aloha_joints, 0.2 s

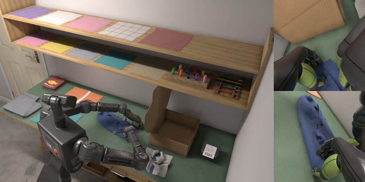R joints 64 46 -81 108 62 -45 12, 473 -86 18, 5 6 -100, 61 79 8, 35, tips 15 23 124, 21 72 125, 4 72 125, -13 71 121, -27 73 109. L joints 71 5 -78 57 67 -50 4, 602 -79 17, 0 -1 -100, -67 74 -1, 36, tips 14 -21 124, 21 -72 125, 4 -73 125, -13 -71 122, -28 -73 110. Torso joints 391. Base. Camera -423 -1023 1384, 60 55 -58, 68 -74 0
[1.241, 0.082, -1.366, 0.991, 1.174, -0.878, 0.062, 0.38, 0.014, -0.021, 0.124, 0.021, -0.072, 0.125, 0.004, -0.073, 0.125, -0.013, -0.071, 0.122, -0.028, -0.073, 0.110, 1.124, 0.809, -1.416, 1.885, 1.085, -0.782, 0.207, 0.36, 0.015, 0.023, 0.124, 0.021, 0.072, 0.125, 0.004, 0.072, 0.125, -0.013, 0.071, 0.121, -0.027, 0.073, 0.109, 0.391, 0.000, 0.000, 0.000]

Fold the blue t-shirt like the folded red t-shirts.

[1.236, 0.087, -1.364, 0.995, 1.176, -0.874, 0.060, 0.18, 0.016, -0.037, 0.121, 0.021, -0.064, 0.124, 0.004, -0.068, 0.124, -0.013, -0.067, 0.122, -0.028, -0.069, 0.110, 1.114, 0.807, -1.417, 1.874, 1.084, -0.763, 0.200, 0.21, 0.016, 0.036, 0.122, 0.021, 0.065, 0.124, 0.004, 0.069, 0.124, -0.013, 0.066, 0.121, -0.027, 0.068, 0.109, 0.391, 0.000, 0.000, 0.000]
